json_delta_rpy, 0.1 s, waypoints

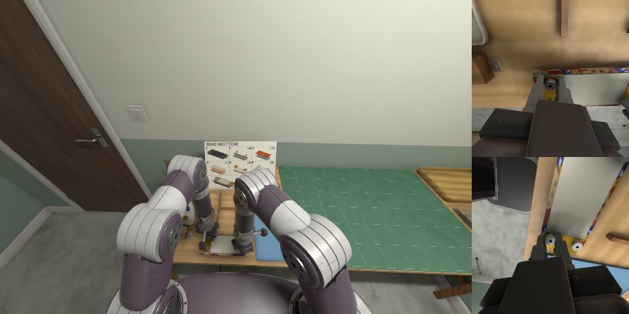R 301 -17 50, 0 0 -100, 90 43 0, 19. L 353 138 43, -1 1 -100, -23 -97 -1, 25. Base. Camera 25 3 886, 72 2 -69, 3 -100 0

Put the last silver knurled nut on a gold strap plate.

{"right": {"position": {"x": 0.0, "y": -0.1, "z": -0.4}, "rotation": {"roll": -0.1, "pitch": -0.1, "yaw": -39.4}, "grip": 0.00}, "left": {"position": {"x": 0.2, "y": -0.3, "z": -0.2}, "rotation": {"roll": -0.4, "pitch": -0.5, "yaw": -0.3}}, "base": {"forward": 0.7, "left": -0.2, "turn_left": 0.1}}
